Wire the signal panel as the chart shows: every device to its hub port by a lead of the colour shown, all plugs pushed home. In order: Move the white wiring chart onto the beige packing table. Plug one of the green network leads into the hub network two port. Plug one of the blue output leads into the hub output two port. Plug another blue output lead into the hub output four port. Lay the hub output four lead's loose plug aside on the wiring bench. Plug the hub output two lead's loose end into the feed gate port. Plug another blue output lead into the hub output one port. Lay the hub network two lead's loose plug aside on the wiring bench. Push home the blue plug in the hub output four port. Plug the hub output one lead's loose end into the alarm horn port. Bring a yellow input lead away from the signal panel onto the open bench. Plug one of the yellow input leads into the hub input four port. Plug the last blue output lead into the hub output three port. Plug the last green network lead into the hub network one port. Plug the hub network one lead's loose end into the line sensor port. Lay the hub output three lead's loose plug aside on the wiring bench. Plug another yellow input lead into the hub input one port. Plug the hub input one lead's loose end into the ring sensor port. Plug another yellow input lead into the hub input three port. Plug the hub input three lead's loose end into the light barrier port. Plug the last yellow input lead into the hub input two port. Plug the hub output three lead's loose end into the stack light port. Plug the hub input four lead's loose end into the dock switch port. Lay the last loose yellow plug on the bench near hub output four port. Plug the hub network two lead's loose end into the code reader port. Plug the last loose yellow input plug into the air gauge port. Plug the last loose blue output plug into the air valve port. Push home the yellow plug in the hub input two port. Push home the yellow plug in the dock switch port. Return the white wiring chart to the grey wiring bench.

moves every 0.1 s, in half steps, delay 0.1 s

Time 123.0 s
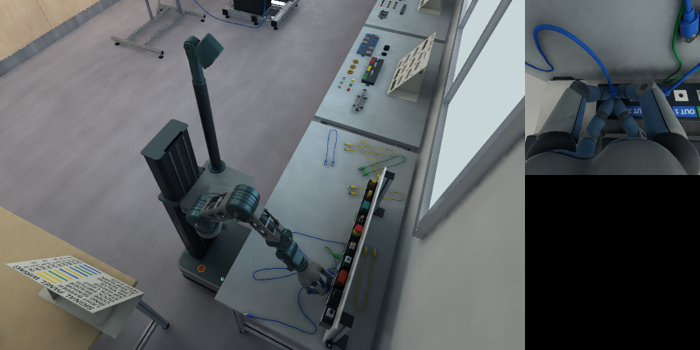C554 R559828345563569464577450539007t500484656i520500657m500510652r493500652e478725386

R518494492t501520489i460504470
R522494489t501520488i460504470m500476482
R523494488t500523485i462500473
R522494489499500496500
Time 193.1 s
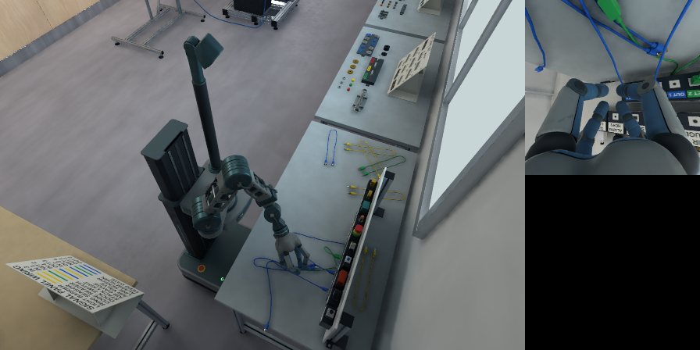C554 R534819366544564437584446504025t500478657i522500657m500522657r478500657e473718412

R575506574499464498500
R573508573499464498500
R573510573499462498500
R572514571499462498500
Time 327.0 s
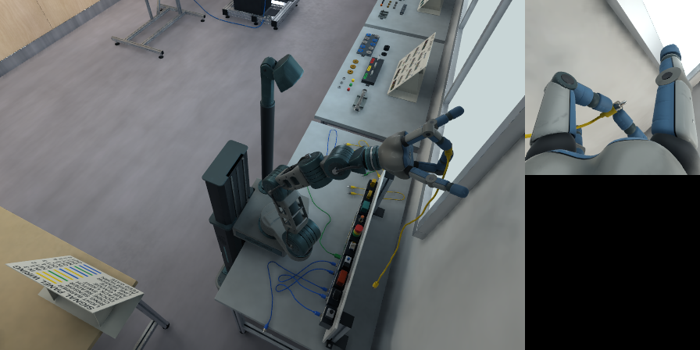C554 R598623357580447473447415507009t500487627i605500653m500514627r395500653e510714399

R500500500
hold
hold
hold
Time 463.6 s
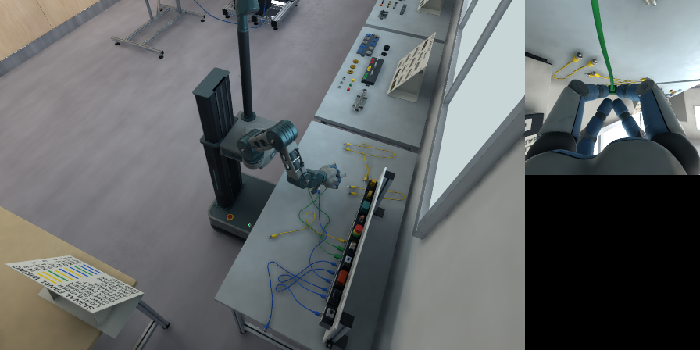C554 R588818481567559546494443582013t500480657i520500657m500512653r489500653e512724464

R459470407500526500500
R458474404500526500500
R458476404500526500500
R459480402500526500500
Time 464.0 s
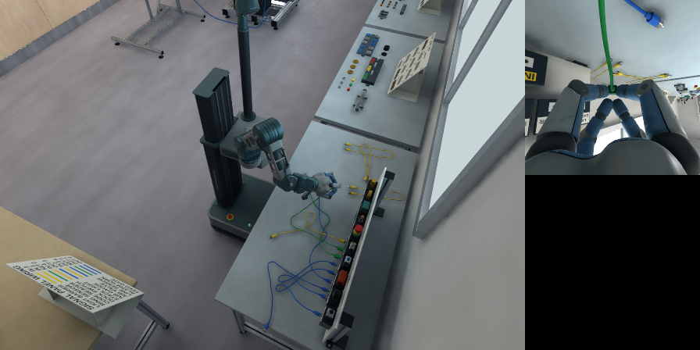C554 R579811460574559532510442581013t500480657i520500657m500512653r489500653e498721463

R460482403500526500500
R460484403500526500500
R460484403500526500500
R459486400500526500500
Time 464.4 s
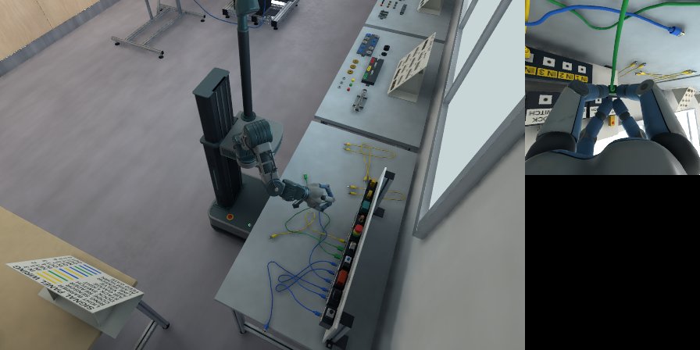C554 R571807439579559518526442578013t500480657i520500657m500512653r489500653e489720461

R461486401500524500500
R464488400500524500500
R464490400500526500500e473514482
R464492400498526499500
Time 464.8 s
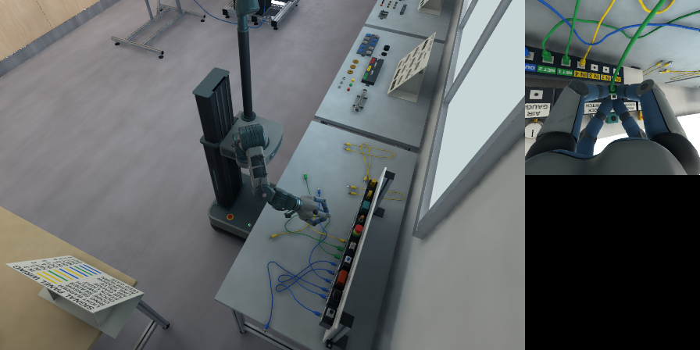C554 R562804417581559503539442571013t500480657i520500657m500512653r489500653e484722457

R464492400498526499500
R467494398499526502500
R470494397499526502500
R472496397498526499500
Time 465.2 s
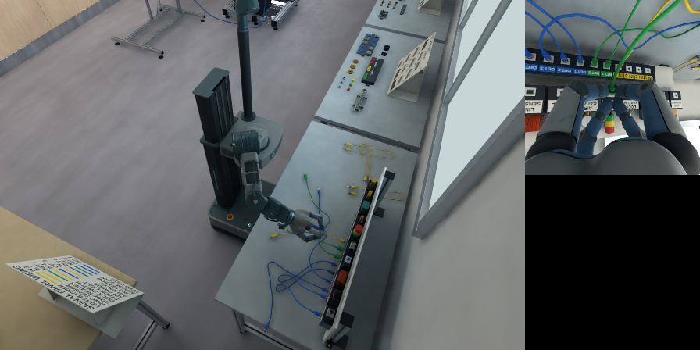C554 R555803395580559488552442563013t500480657i520500657m500512653r489500653e480726452

R476498397498526499500
R482500396500526500500
R489500395500524500500
R501506401498520499500
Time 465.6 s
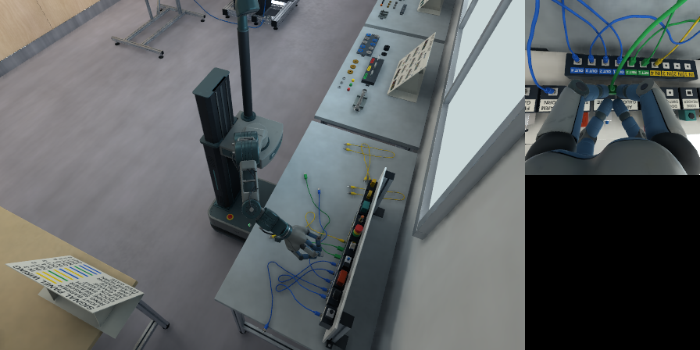C554 R549802372576559473563442552013t500480657i520500657m500512653r489500653e480732445

R515508414498512499500
R525510439
R530512461
R522506482498502499500
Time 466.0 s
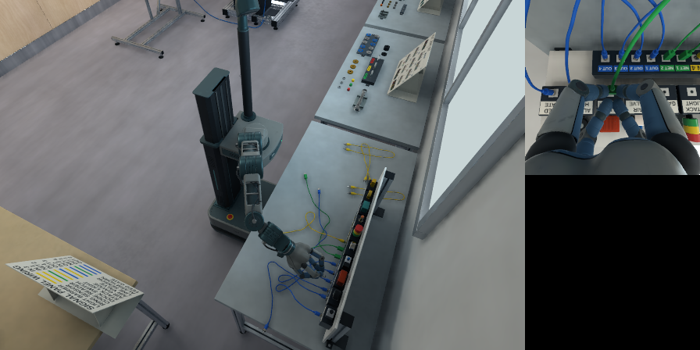C554 R551804354573559467567442546013t500480657i520500657m500512653r489500653e484745437

hold
R500498500
hold
hold
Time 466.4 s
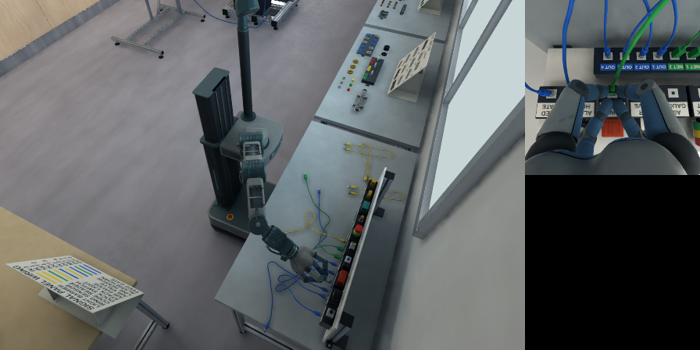C554 R553805351573559466567442546013t500480657i520500657m500512653r489500653e486748435

hold
hold
R504498497502502501500
R510496494t500514493i477501487m500487493r512500493
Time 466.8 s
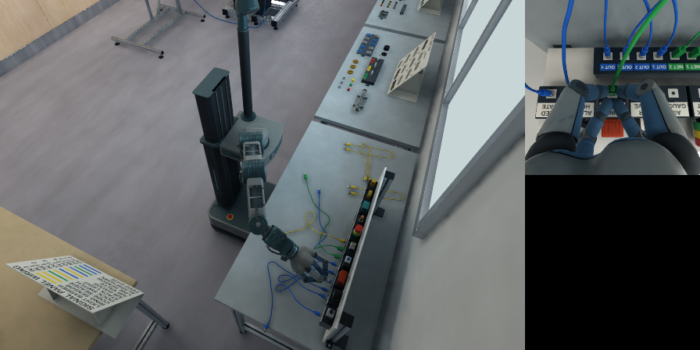C554 R554805351573559466567442546013t500480657i520500657m500512653r489500653e486748435

R515496492502500501500t500524486i463500475m500474482r525500482
R515500492t500529481i457500467m500469475r531500475
Rr530500475
R504500500
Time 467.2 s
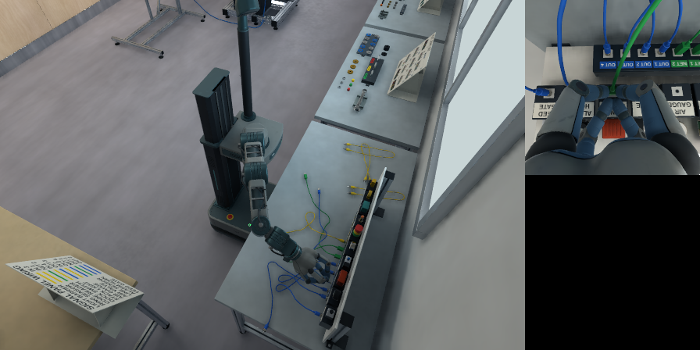C554 R556804350573560466568442545008t500481656i519500657m500509652r492500652e488751434

hold
hold
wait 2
R500500500
R503502499
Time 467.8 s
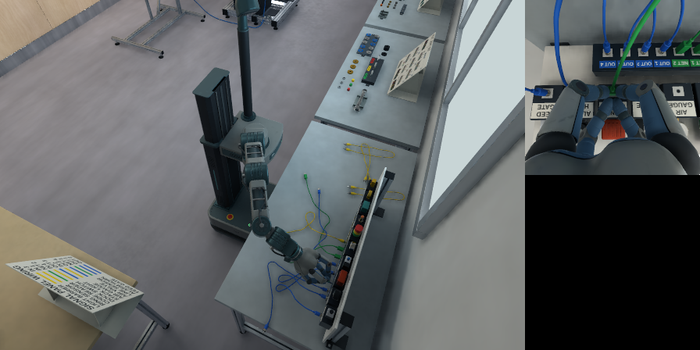C554 R557804350573559466568442545008t500482656i519500657m500509651r492500652e488751434

R506502496
R509500495
R512498494
R514496494
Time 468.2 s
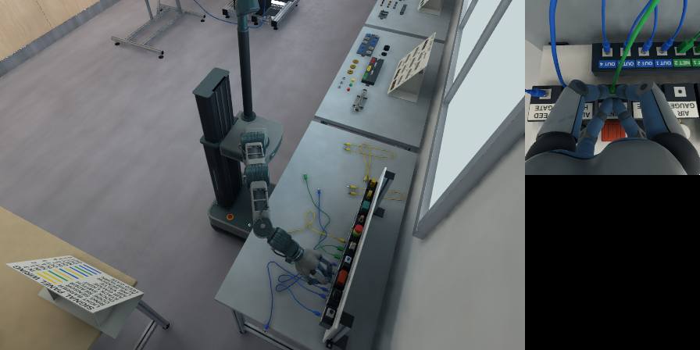C554 R558805349573560466568442545008t500482656i519500657m500509651r492500652e489752434

R519498494
R523496493
hold
hold
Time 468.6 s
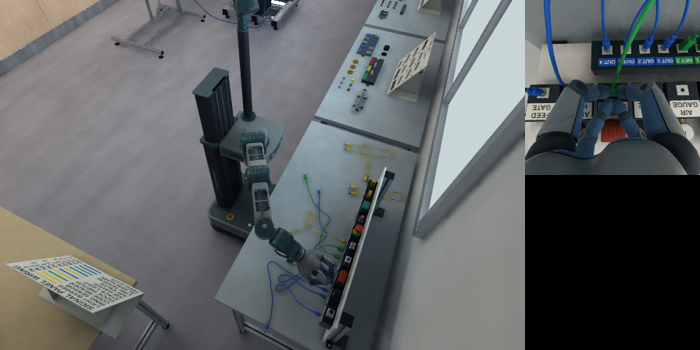C554 R559804348572560467569442544008t500482656i519500657m500509651r492500652e491755433

hold
R517498497
R515498496t500516492i474500484m500483488r517500488
R510498498t500502499i497500499m500498499r502500499
R507500499t500498500i502500500m500502500r498500500
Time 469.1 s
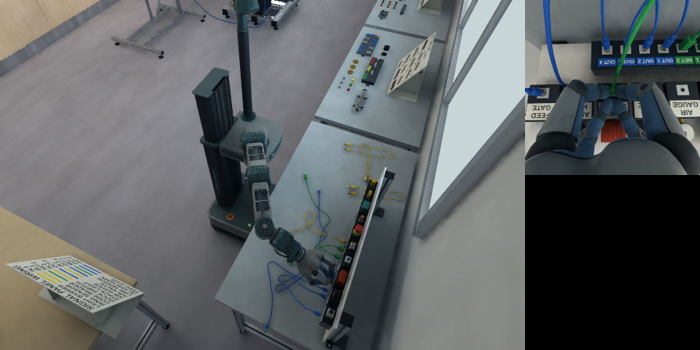C554 R559804348572560467569442544008t500482656i519500657m500509652r492500652e491755433

R503502499t500497500i503500500m500503500r497500500
R498502499
hold
R496500500
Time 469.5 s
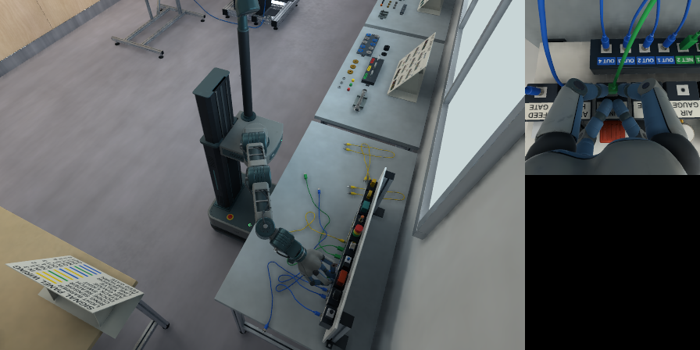C554 R560804348573560466568442545016t500478656i523500657m500513652r488500653e491754433

R496500500t500500499
R493500501497500496500i499500499
R488502503495500488500
R485502508490500484500
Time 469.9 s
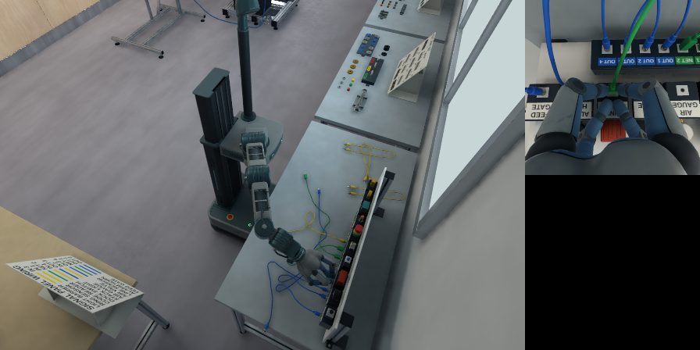C554 R559804348574559466567442545016t500478656i524500657m500513652r488500652e490754433

R482502509489500481500
R488500507490500484500
Rt500501501
Rt500499501i501500500m500506502r494500502
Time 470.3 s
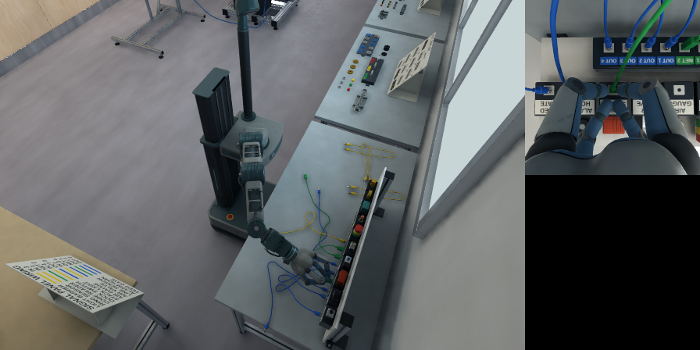C554 R556804350580547462560437549016t500478656i523500656m500513652r488500652e485750434

Rt500498501i501500501m500509504r491500504
Rt500498501i502500501m500509504r490500504
Rt500498501m500507503r492500503
hold
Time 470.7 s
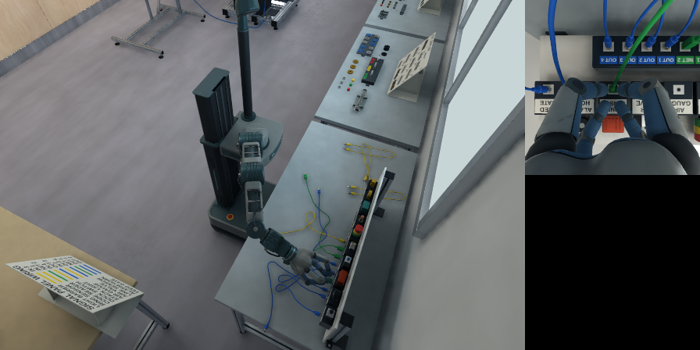C554 R556804350580546462560437550025t500476657i524500657m500520655r480500655e484750434

R502502501m500503501r497500501
Rm500502501
hold
hold
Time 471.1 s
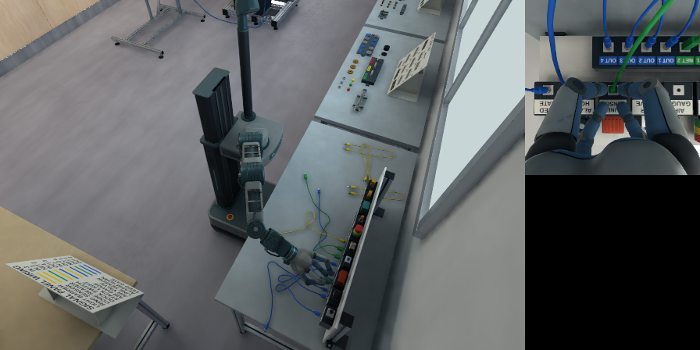C554 R556805350580546462560437550030t500475657i525500657m500524657r476500657e485751434

R505500498
R511502496
R513502495
R511500496
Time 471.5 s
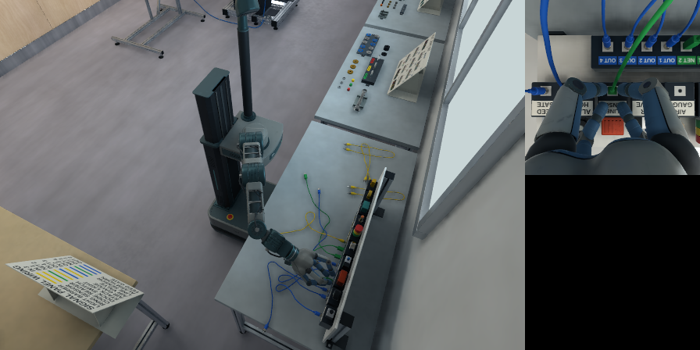C554 R558805349580546462560437550031t500475657i525500657m500525657r476500657e485751434

R507500499
hold
Rt500505500i496500500m500496500r504500500
hold
Rt500505500i496500500m500496500r504500500
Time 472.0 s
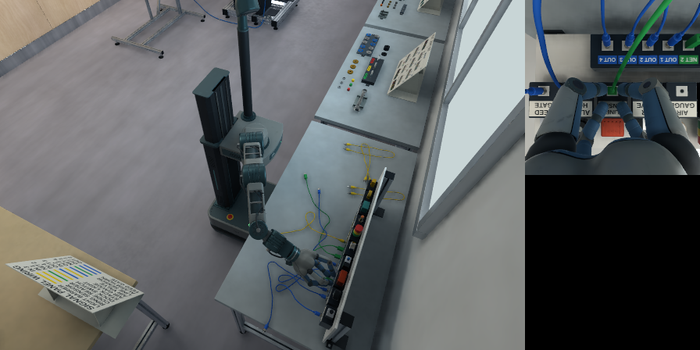C554 R558805349580546462560437550029t500476658i524500657m500524657r476500657e486752434

Rt500499500i501500500m500496500r504500500
Rt500502499i499500499m500500501r500500501
Rt500513494i481500491m500484492r516500492
Rt500525486i465500478m500469479r531500479
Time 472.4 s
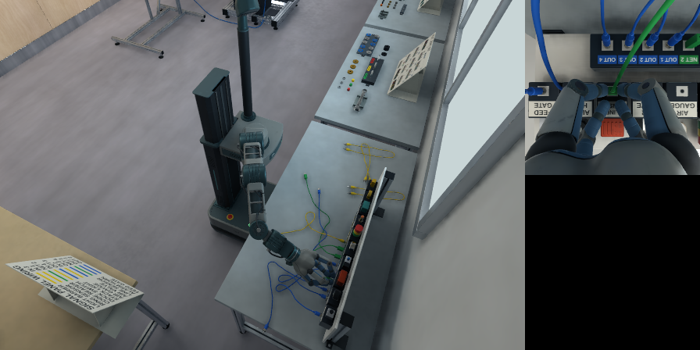C554 R559805349580546462560437550022t500479658i523500657m500519657r481500657e486752434

Rt500531480i456500467m500460468r540500468
Rt500529481i458500468m500470475r530500475
hold
R500498500
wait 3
R499500502
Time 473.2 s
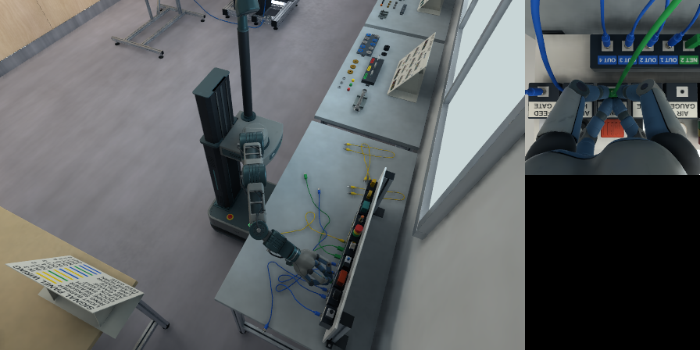C554 R559805349580546462560437550007t500482656i519500656m500508651r491500651e486752434

hold
R502500501
R504498500
R509498500
R514498498
R520496496
R522496495
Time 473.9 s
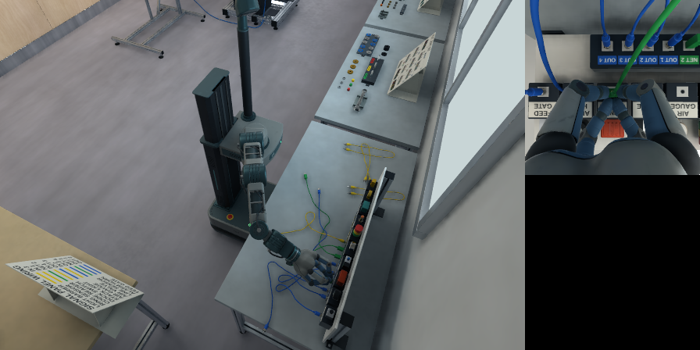C554 R559805349580546462560437549007t500482656i519500656m500508651r491500651e487752434

R525498494
R529498494
R529498494496498498500
R527498495
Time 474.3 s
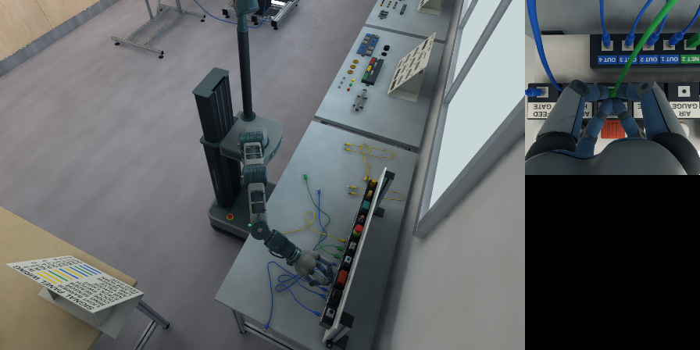C554 R560805348580547462561437549007t500482656i519500656m500508651r491500651e488753433

hold
hold
R516498499t500515492i477500487m500484489r516500489
R509498500t500500501i501500500m500501500r500500499
R505500503t500498500i502500500m500502500r498500500
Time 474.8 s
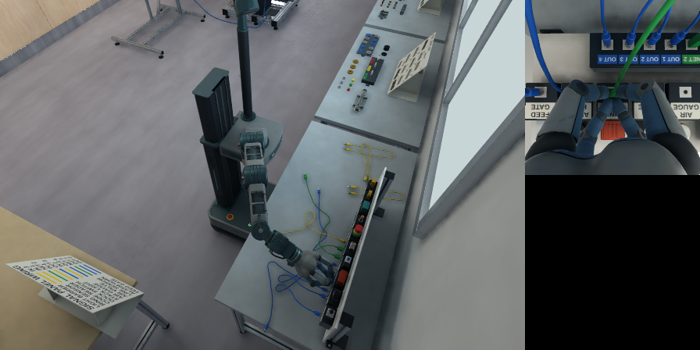C554 R560805348580547462560438550007t500482656i520500656m500508652r491500652e488754433

R501500503t500496500i503500500m500504500r496500500
Rt500498499
R501502503
R496502503
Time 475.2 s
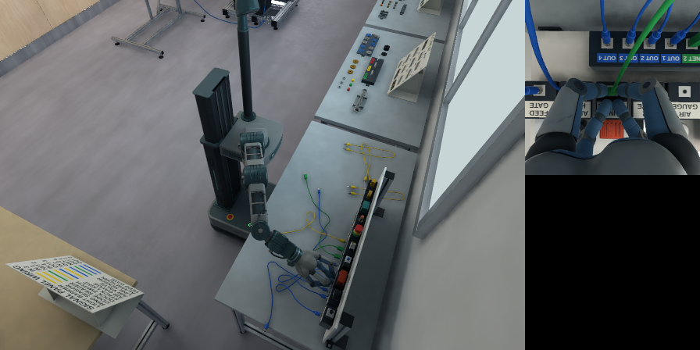C554 R560805348580546462560438551016t500477656i523500656m500513652r487500652e488754433

R494502504i499500500
R488500505
R483496507t500501499
R477492511
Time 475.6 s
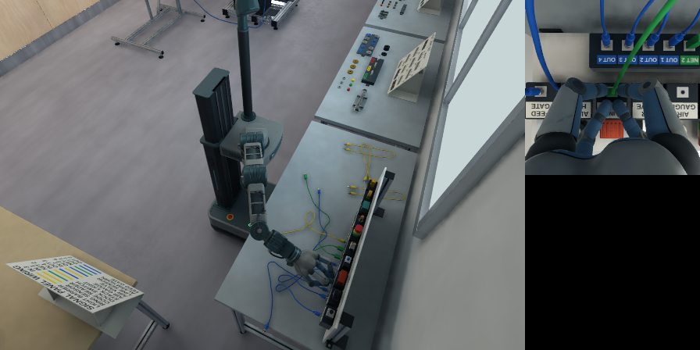C554 R559805349580546462559437551017t500477656i523500656m500513652r486500652e487753433

R473488514m500502500r498500500
R467474522t500498501i502500500m500507503r494500503
R464462534m500509504r491500504
R462456555502492501500t500497502i503500501m500509505r491500505e461444534
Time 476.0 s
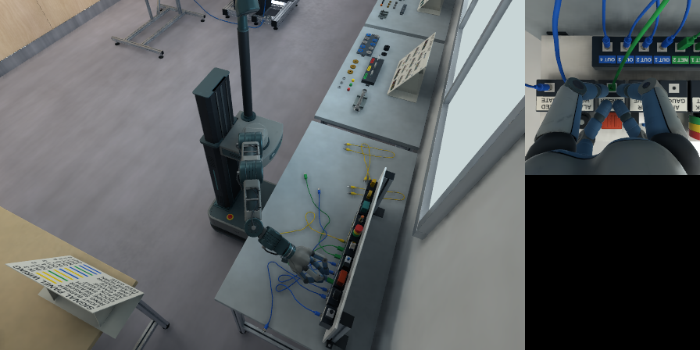C554 R553802352580546462559437551019t500478656i523500656m500515652r485500652e483747436

R466462575503484504500m500507503r493500503e457452535
R476474582502474505500e465468525
R489484583502466505500t500499500m500503501
R500496582504460506500
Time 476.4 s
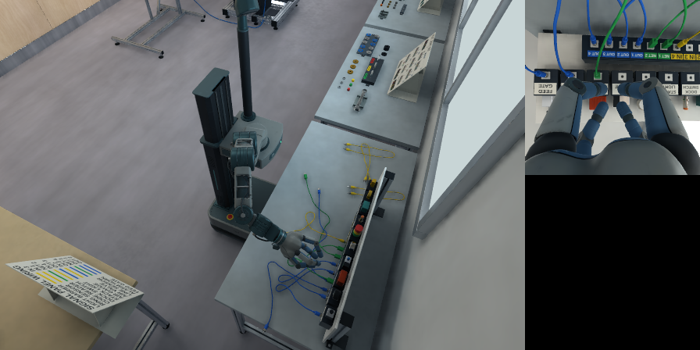C554 R546794366583547470555438556031t500475658i525500657m500524657r476500657e475736443

R501502580503460508500r499500500
R505504580501460507500
R512508581501460507500
R514512580501460507500
